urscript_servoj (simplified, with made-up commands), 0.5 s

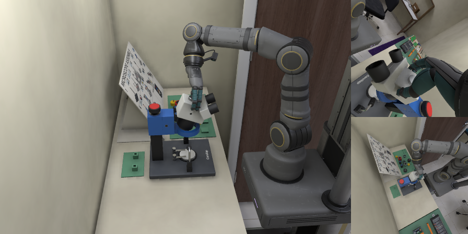R joints 70 1 38 93 35 100 -123, 368 -81 1070, 14 1 -99, -1 100 0, 52, tips 13 8 105, 20 72 106, 5 72 105. Torso joints 464. Base. Camera 468 766 1597, -4 -82 -57, -100 6 -2
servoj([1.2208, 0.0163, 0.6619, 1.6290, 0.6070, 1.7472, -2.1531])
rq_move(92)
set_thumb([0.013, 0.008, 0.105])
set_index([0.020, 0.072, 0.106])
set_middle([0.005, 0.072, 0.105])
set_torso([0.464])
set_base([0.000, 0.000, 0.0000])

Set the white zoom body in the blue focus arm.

servoj([1.1907, 0.0723, 0.6807, 1.5660, 0.5828, 1.7393, -2.1070])
rq_move(139)
set_thumb([0.016, 0.047, 0.093])
set_index([0.018, 0.053, 0.103])
set_middle([0.005, 0.052, 0.100])
